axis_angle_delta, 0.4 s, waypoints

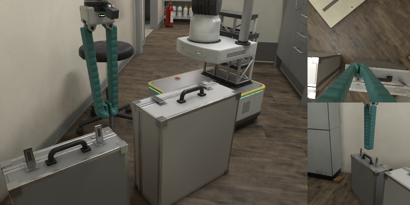R 952 487 575, -1 0 -100, 100 -1 -1, 0. Camera 1255 1182 961, -51 -74 -44, -82 57 1

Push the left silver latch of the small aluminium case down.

position: 0.5 -0.6 -0.7; rotation: -0.09 -0.50 0.86 2.0; gripper: 0.0
